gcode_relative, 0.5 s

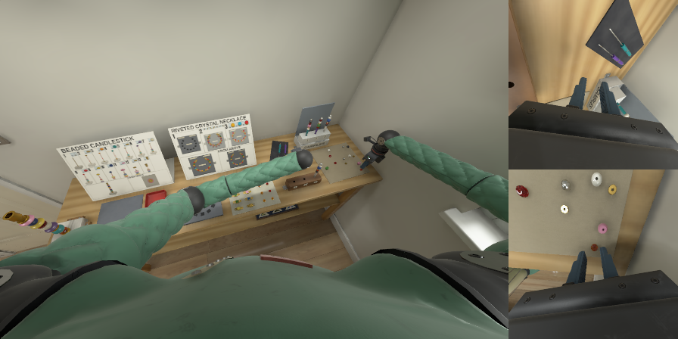R 675 -661 53, 0 1 -100, 53 -85 -1, 26. L 704 -262 95, 61 -13 -78, 78 27 56, 25. Base. Camera 135 -12 847, 56 -2 -83, -4 -100 -1

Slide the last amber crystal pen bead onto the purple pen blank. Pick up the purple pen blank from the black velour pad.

T1 G91 G1 X0.2 Y-0.7 Z-0.7 A-0.1 B-0.1 C0.0 S25.7
T2 G91 G1 X72.7 Y15.8 Z-8.6 A-13.1 B16.8 C28.8 S25.5
